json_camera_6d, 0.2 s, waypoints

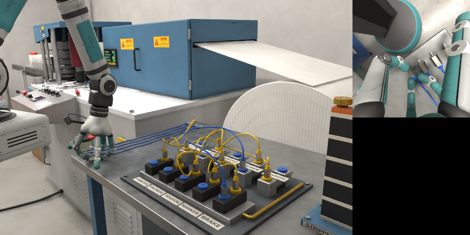R -280 140 999, -16 98 10, 77 6 64, 27, tips 0 -21 132, 113 -37 129, 13 18 132, -12 17 132, -113 -36 129. Base. Camera 1189, -3 -97 -26
{"arm": {"position": [-0.280, 0.140, 0.999], "rotation": [-0.622, -0.181, 0.762, 0.766, 0.064, 0.640], "gripper": 0.027, "thumb": [0.000, -0.021, 0.132], "index": [0.113, -0.037, 0.129], "middle": [0.013, 0.018, 0.132], "ring": [-0.012, 0.017, 0.132], "little": [-0.113, -0.036, 0.129]}, "base": [0.000, 0.000, 0.000]}

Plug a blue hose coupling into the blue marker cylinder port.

{"arm": {"position": [-0.281, 0.136, 0.997], "rotation": [-0.622, -0.178, 0.762, 0.765, 0.068, 0.640], "gripper": 0.020, "thumb": [0.000, -0.017, 0.132], "index": [0.113, -0.037, 0.129], "middle": [0.011, 0.015, 0.132], "ring": [-0.009, 0.013, 0.132], "little": [-0.113, -0.036, 0.130]}, "base": [0.000, 0.000, 0.000]}
